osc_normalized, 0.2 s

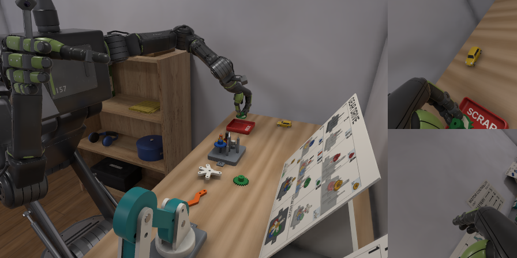R 539 -247 428, 95 32 -2, 32 -92 23, 96, tips 15 -12 123, 21 106 124, 4 106 125, -13 107 122, -28 104 102. L 451 504 76, 2 1 -100, -35 -94 -2, 9, tips 15 -33 124, 24 -57 126, 6 -58 125, -10 -43 56, -22 -42 51. Base. Camera 878 -458 491, -52 74 -43, 82 57 -1

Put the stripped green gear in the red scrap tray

[0.000, 0.000, 0.000, 0.000, 0.000, 0.000, -1.00, 0.000, 0.000, 0.000, 0.000, 0.000, 0.000, 0.000, 0.000, 0.000, 0.000, 0.000, 0.000, 0.000, 0.000, 0.000, 0.003, 0.001, -0.075, 0.000, -0.005, 0.021, 1.00, 0.002, -0.019, -0.006, -0.007, 0.011, 0.000, 0.002, 0.009, -0.001, 0.000, 0.000, 0.000, 0.000, 0.000, 0.000, 0.000, 0.000, 0.000]
